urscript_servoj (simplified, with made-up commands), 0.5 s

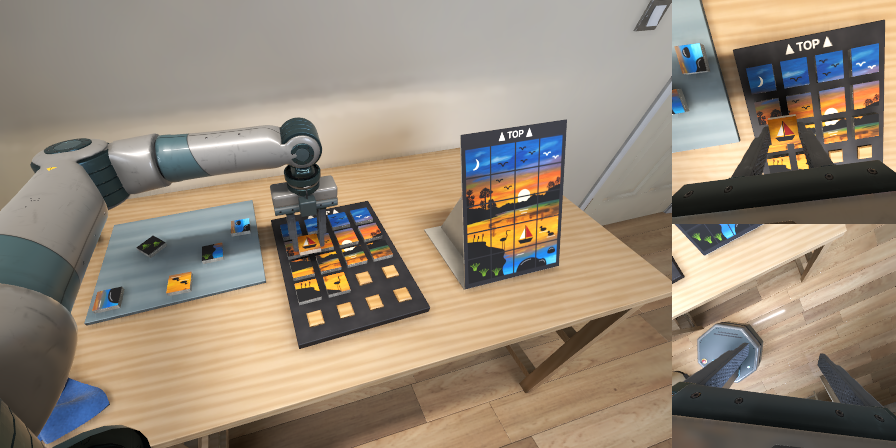R joints 3 112 5 127 -67 83 -144, 386 -462 274, 0 0 -100, 0 -100 0, 128. L joints 78 44 -83 106 81 -92 94, 586 231 73, 0 0 -100, 53 -85 -1, 50. Torso joints 633. Base. Head 17 44. Camera 133 23 612, 69 21 -70, 29 -96 0
right: servoj([0.0537, 1.9598, 0.0809, 2.2204, -1.1774, 1.4427, -2.5134])
right: rq_move(0)
left: servoj([1.3547, 0.7613, -1.4414, 1.8515, 1.4145, -1.5971, 1.6413])
left: rq_move(156)
set_torso([0.633])
set_base([0.000, 0.000, 0.0000])
set_head([0.2969, 0.7674])

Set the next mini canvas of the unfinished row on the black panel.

right: servoj([0.0554, 1.9587, 0.0796, 2.2213, -1.1781, 1.4425, -2.5129])
left: servoj([1.3308, 0.5173, -1.4566, 1.8655, 1.3698, -1.6233, 1.9097])
left: rq_move(168)
set_base([0.000, 0.000, -0.0003])
